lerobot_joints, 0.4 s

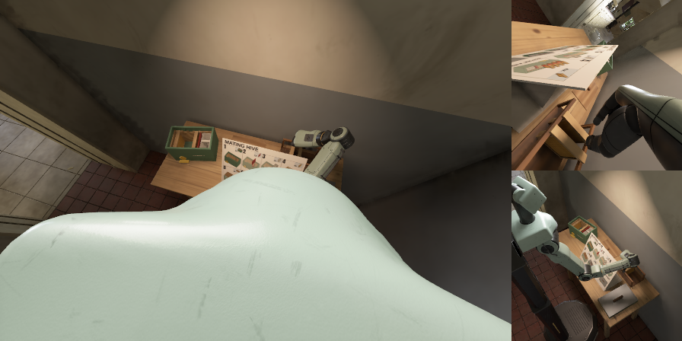R joints 25 19 88 44 -100 -111, 611 -91 196, 39 0 -92, 2 100 1, 12, tips 19 34 149, 21 79 151, 8 52 89, -13 49 79. Torso joints 809. Base. Camera 87 14 966, 39 10 -91, 25 -97 0
{"j1.pos": 25.1, "j2.pos": 18.8, "j3.pos": 88.2, "j4.pos": 43.8, "j5.pos": -100.0, "j6.pos": -110.7, "grip.pos": 11, "thumb_x.pos": 19.4, "thumb_y.pos": 34.1, "thumb_z.pos": 148.8, "index_x.pos": 20.6, "index_y.pos": 78.6, "index_z.pos": 150.5, "middle_x.pos": 7.8, "middle_y.pos": 52.5, "middle_z.pos": 89.2, "ring_x.pos": -13.4, "ring_y.pos": 48.5, "ring_z.pos": 79.3, "t1.pos": 809.1, "forward.pos": 0.0, "left.pos": 0.0, "turn_left.pos": 0.0}

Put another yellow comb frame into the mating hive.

{"j1.pos": 26.4, "j2.pos": 20.2, "j3.pos": 80.3, "j4.pos": 42.9, "j5.pos": -95.9, "j6.pos": -116.1, "grip.pos": 11, "thumb_x.pos": 19.5, "thumb_y.pos": 33.8, "thumb_z.pos": 149.0, "index_x.pos": 19.9, "index_y.pos": 78.0, "index_z.pos": 150.4, "middle_x.pos": 7.7, "middle_y.pos": 52.8, "middle_z.pos": 88.9, "ring_x.pos": -13.4, "ring_y.pos": 48.6, "ring_z.pos": 78.7, "t1.pos": 809.1, "forward.pos": 0.0, "left.pos": 0.0, "turn_left.pos": 0.0}
